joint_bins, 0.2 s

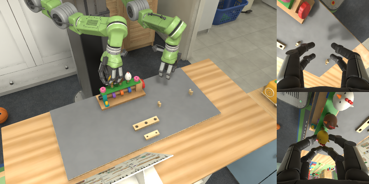R joints -30 -26 94 38 35 -137 52, 452 -61 159, 10 -26 -96, 90 43 -2, 26, tips 18 -21 147, 18 21 147, -18 4 146, -18 -8 146. L joints 5 -19 78 49 53 -139 -4, 490 232 129, 0 0 -100, -61 79 0, 43, tips 18 29 147, 18 -30 147, -18 -29 147, -18 30 147. Torso joints 748. Base. Camera 1131 -249 869, -59 30 -75, 43 90 2

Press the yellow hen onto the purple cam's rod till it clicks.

128 127 126 129 127 130 126 23 128 128 128 128 128 128 128 128 128 128 128 128 128 128 128 128 128 128 128 87 128 128 128 128 128 128 128 128 128 128 128 128 128 128 128 128
